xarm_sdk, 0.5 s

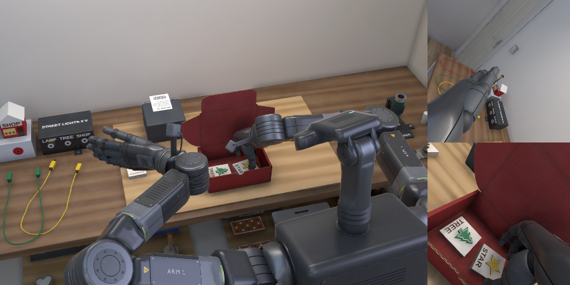R 531 50 872, 0 -5 -100, 99 14 0, 39, tips 15 10 125, 15 84 126, 6 43 74, -10 40 66, -21 39 59. L 467 364 1134, 99 -12 -12, -10 -99 11, 29, tips 56 -104 74, 27 -143 97, 4 -153 102, -18 -145 97, -39 -121 88. Base. Camera -522 501 1986, 70 -24 -67, -32 -95 0
right.set_servo_cartesian([531.1, 49.6, 871.5, -179.9, 2.7, 97.9])
right.set_gripper_position(348)
right.move_thumb(15.4, 9.6, 124.7)
right.move_index(15.5, 84.5, 125.6)
right.move_middle(6.1, 43.3, 74.3)
right.move_ring(-9.9, 39.9, 65.7)
right.move_little(-21.5, 39.3, 59.5)
left.set_servo_cartesian([467.3, 363.6, 1134.0, 138.4, -80.7, 35.3])
left.set_gripper_position(257)
left.move_thumb(55.7, -104.1, 74.1)
left.move_index(26.8, -142.9, 97.2)
left.move_middle(4.4, -153.5, 101.8)
left.move_ring(-18.0, -144.7, 97.0)
left.move_little(-39.3, -120.6, 88.2)
base.move(0.0, 0.0, 0.0)

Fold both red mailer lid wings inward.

right.set_servo_cartesian([516.5, 66.7, 937.7, -180.1, -10.2, 98.0])
right.set_gripper_position(344)
right.move_thumb(15.4, 9.4, 124.7)
right.move_index(15.4, 83.1, 125.6)
right.move_middle(6.1, 43.3, 74.4)
right.move_ring(-10.0, 40.6, 65.4)
right.move_little(-21.4, 39.5, 58.8)
left.set_servo_cartesian([467.3, 363.6, 1134.0, 138.5, -80.7, 35.1])
left.move_thumb(55.7, -104.7, 74.4)
left.move_index(26.7, -143.1, 97.0)
left.move_middle(4.3, -153.1, 102.5)
left.move_ring(-18.1, -144.8, 97.0)
left.move_little(-39.3, -122.7, 85.5)
